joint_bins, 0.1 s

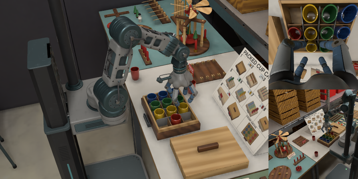R joints 81 -96 13 120 2 45 -32, 418 -83 124, 6 0 -100, 69 72 4, 64, tips 0 -42 157, 42 0 157, 0 41 157, -41 0 158. Torso joints 591. Base. Camera -5 -1197 1142, 14 77 -63, 97 -24 -7

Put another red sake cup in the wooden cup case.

117 131 134 119 129 131 136 102 128 128 128 128 128 128 128 128 128 128 128 128 128 128 128 128
